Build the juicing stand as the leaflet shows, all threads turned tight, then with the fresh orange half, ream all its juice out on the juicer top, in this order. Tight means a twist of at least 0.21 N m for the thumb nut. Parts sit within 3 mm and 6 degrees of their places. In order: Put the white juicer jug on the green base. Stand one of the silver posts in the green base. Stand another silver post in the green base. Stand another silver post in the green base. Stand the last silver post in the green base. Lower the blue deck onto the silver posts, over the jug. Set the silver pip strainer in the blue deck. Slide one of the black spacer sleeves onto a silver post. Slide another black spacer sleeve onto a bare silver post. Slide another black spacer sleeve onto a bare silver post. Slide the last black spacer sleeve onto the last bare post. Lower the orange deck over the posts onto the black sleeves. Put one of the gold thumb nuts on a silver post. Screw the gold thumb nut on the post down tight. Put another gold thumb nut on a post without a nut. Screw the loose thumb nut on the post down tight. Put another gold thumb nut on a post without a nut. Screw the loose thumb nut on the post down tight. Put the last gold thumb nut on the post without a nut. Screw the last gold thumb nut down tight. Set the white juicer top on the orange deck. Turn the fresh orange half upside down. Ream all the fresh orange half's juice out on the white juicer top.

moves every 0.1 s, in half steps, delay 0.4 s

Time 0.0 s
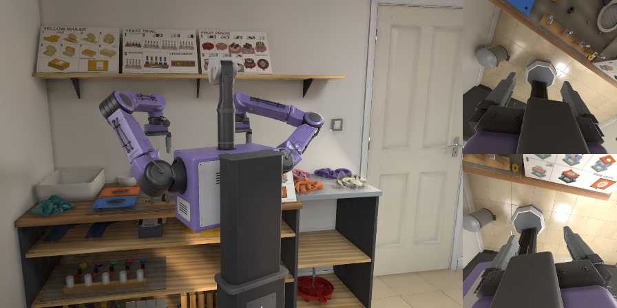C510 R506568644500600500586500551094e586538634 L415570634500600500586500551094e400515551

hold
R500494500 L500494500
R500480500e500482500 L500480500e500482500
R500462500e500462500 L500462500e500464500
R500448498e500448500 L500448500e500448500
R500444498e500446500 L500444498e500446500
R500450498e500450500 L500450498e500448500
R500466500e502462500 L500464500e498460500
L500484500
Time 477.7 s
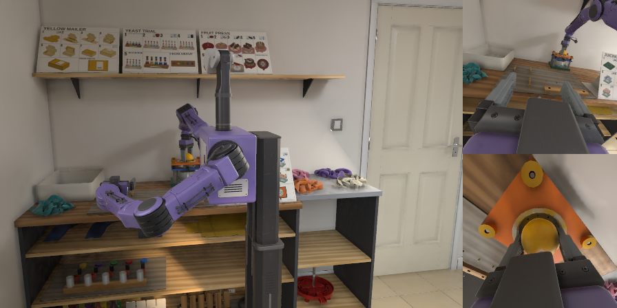C510 R429607784500600501530499595068e440530703 L383593603491500600600500509094e443589485

R499506502497534501500
R499506502498560499500
hold
R501508503500514500500
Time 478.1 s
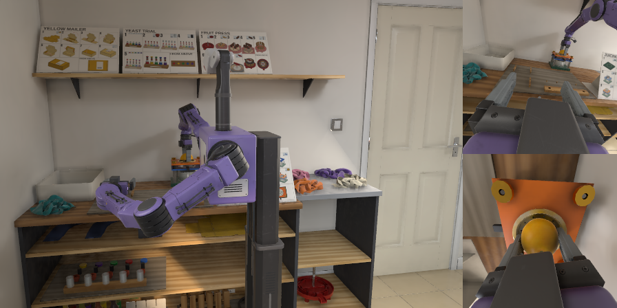C510 R428607784500600501455499589068e443530704 L383594603491500600600500509094e443589485

hold
hold
R501504503
R501500503500500500525
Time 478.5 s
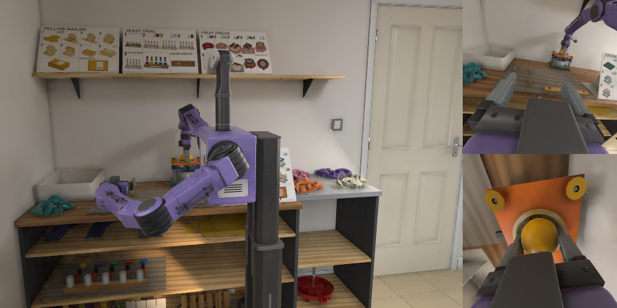C510 R428607784500600500477500597069e442531704 L383593603491500600600500509094e443589485

hold
R501498503
hold
R501494498
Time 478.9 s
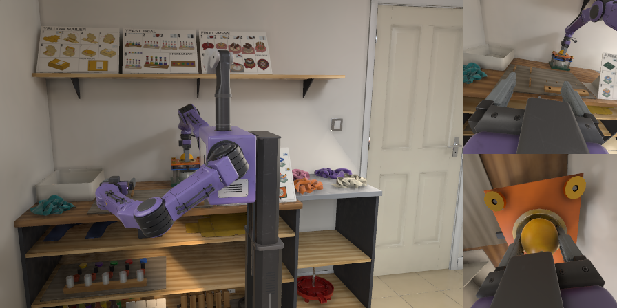C510 R428607784500600500479500598069e442531704 L383594603491500600600500509094e443589485

R501476498
R500452500
R500420500
R501398492
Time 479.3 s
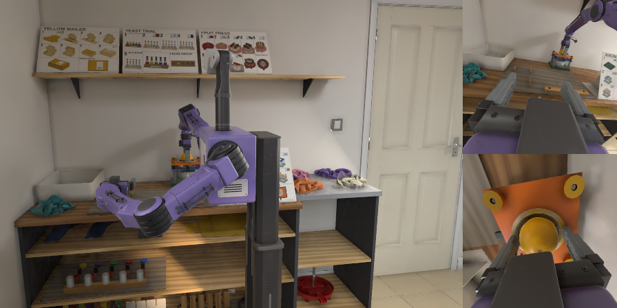C510 R428607785500600500479500598094e443531704 L383594604491500600600500509094e443589485

R511396468
R521408439
R530436408e482404412
R536458389e479408396
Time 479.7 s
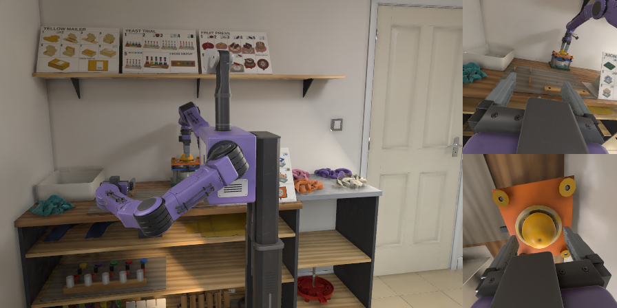C510 R428597785500600500479500598094e443528703 L383594604491500600600500509094e443589485

R539474380e481418390
R540478378e489430391
R539480382
R537482390
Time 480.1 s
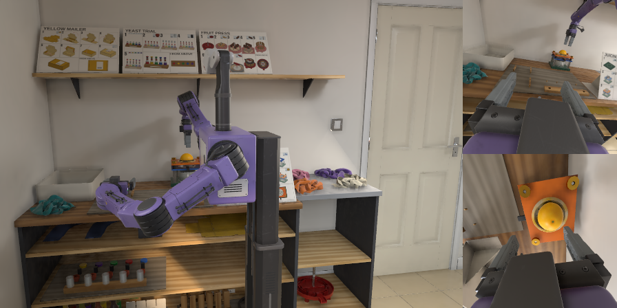C510 R431583776500600501479499598094e443514694 L383594604491500600600500509094e443589485

R531486409
R521490433
R512496462
hold
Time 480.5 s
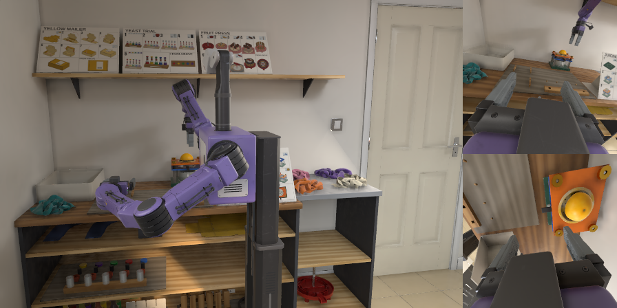C510 R438578753499600501479499598094e441500674 L383594603491500600600500509094e443589485

hold
hold
hold
R503510519500500500492
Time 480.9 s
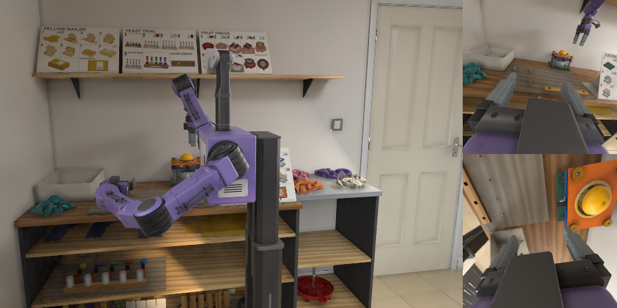C510 R442576742500600501479499598094e442495662 L383594603491500600600500509094e443589485

R506522542e494518545
R509540571500500500492
R511552593498500499492
R512560605500500500492e489560604
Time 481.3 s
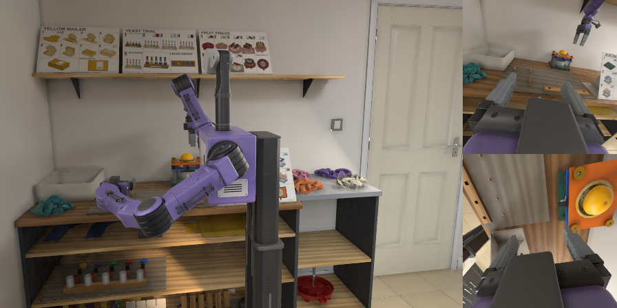C510 R442577742500600500479500598094e442495662 L383594603491500600600500509094e443589485

R513562609500500500492e493572605
R510562610502500501492e502578603
R504560610502500501492e519582601
R497558607502500501492
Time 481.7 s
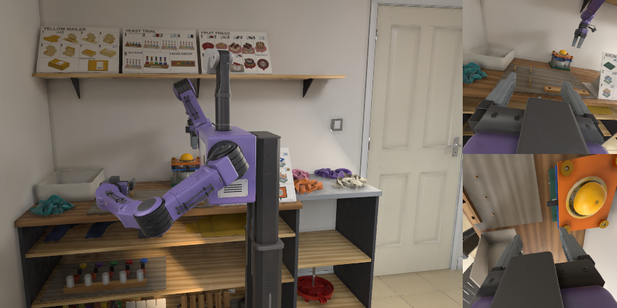C510 R444583754500600499479501598073e442499673 L383594603491500600600500509094e443589485

R489554599502502501492
R487548577504502502492
R489540552504500502492
R494534526504500502492
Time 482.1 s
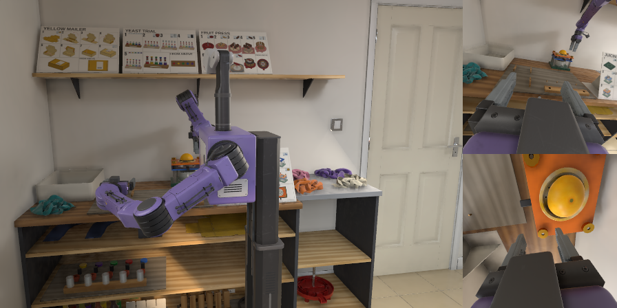C510 R445594774500600499479501598057e442513692 L383594603491500600600500509094e443589485

R498530510502500501492
R499526502502500501492
R499520502502500501492
R499512502500500500492
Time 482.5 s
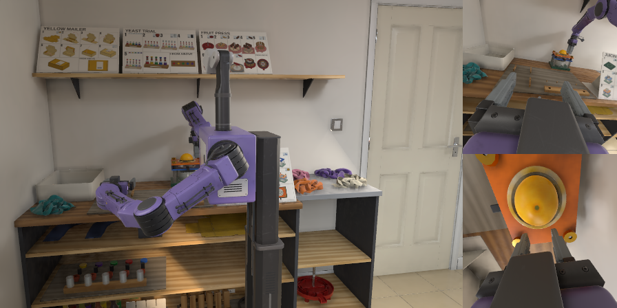C510 R443603787500600499479501598041e447527705 L383594604491500600600500509094e443589485

R500506500500500500492
R500504500500500500492
R500504500500500500492
R500504500500500500492
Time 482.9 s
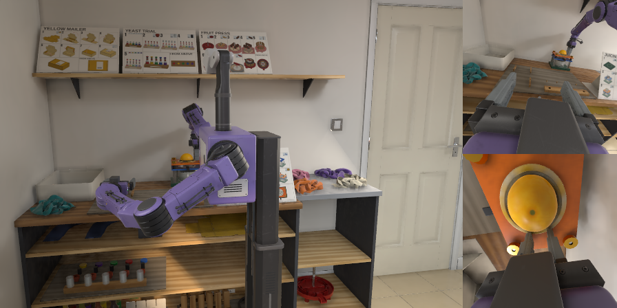C510 R443607787500600500479500598025e447530706 L383594603491500600600500509094e443589485

hold
R500504500500500500497
hold
R502504501
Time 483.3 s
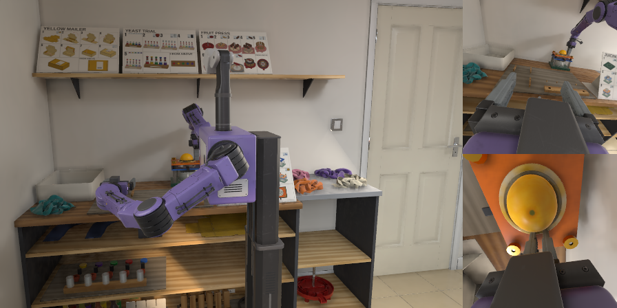C510 R443607787500600500479500598008e447530707 L383594603491500600600500509094e443589485

R503504503
R502504505
hold
hold
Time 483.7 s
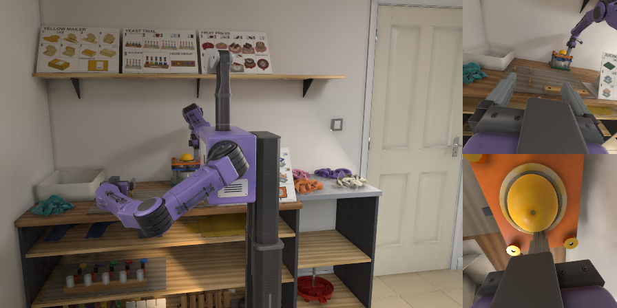C510 R443607787499600500479500598000e447530707 L383594603491500600600500509094e443589485

hold
R503504503
R505504504
hold
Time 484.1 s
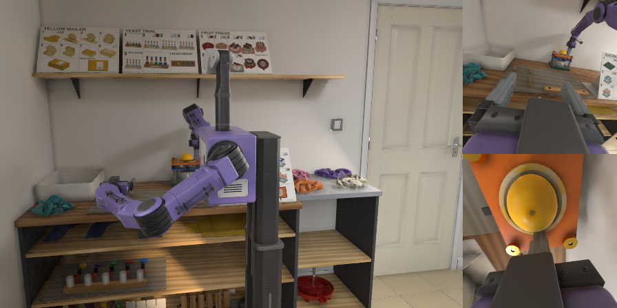C510 R443607788499600500479500598000e448531707 L383594603491500600600500509094e443589485

R505504504
hold
hold
R503498503
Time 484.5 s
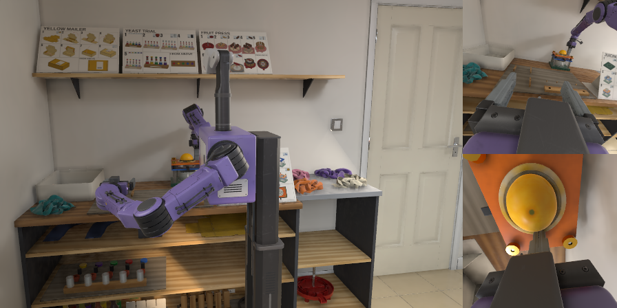C510 R443607788499600500479500598000e448531707 L383594603491500600600500509094e443589485

R503494503
R501484503
R500474500
R501458498
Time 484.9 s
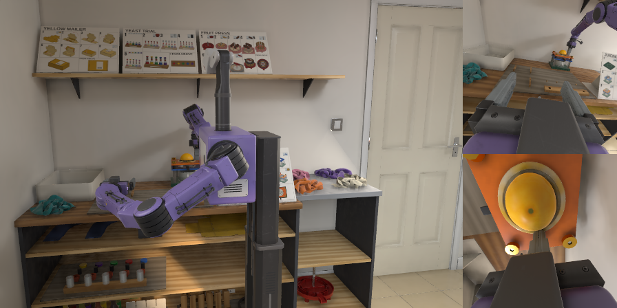C510 R443607788499600500479500598000e448531707 L383594603491500600600500509094e443589485

R501448498e494488493
R500448500e490492492
R500456500e492494494
R498474499
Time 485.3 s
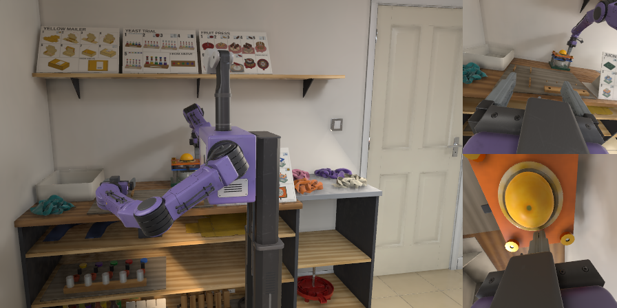C510 R444605789500600500479500598000e448530707 L383594604491500600600500509094e443589485

hold
hold
hold
hold
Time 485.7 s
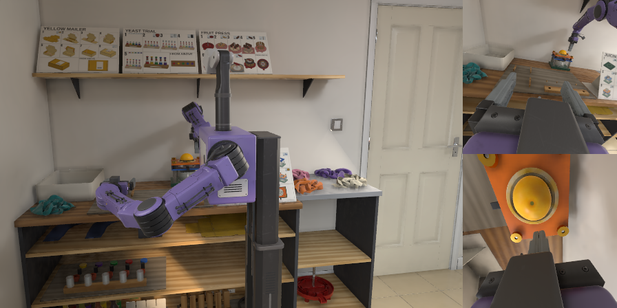C510 R444596789500600500479500598000e447528706 L383594603491500600600500509094e443589485

R501476498
R501454492500500500517
R505436463
R508436430500500500532
R508446397
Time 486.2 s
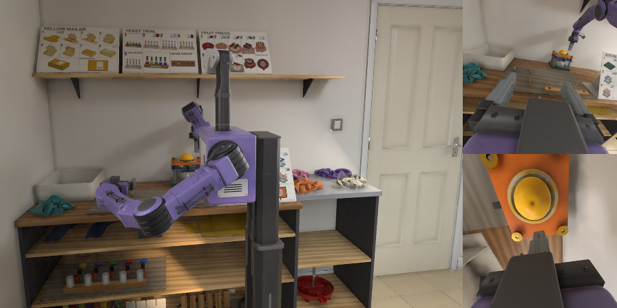C510 R444595788500600500479500598000e447528705 L383594603491500600600500509094e443589485

R509460380498500499524e455416395
R510470372e456428388
R510476372498500499520e463438387
R511478375e473448389
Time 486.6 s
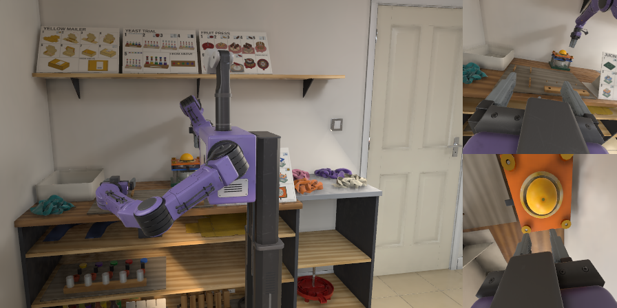C510 R445585781499600500479500598040e446519700 L383594604491500600600500509094e443589485

R510480383498500499509
R510482404
R506488429
R504494460
